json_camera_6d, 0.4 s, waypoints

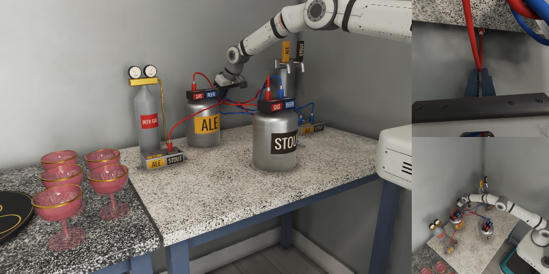R 65 -169 1253, -27 67 69, -78 26 -56, 5. Camera 375, -4 -95 -31
{"arm": {"position": [0.065, -0.169, 1.253], "rotation": [0.557, 0.696, -0.454, -0.784, 0.260, -0.564], "gripper": 0.005}}

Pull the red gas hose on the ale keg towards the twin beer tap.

{"arm": {"position": [0.078, -0.223, 1.220], "rotation": [0.557, 0.697, -0.453, -0.784, 0.260, -0.564], "gripper": 0.006}}
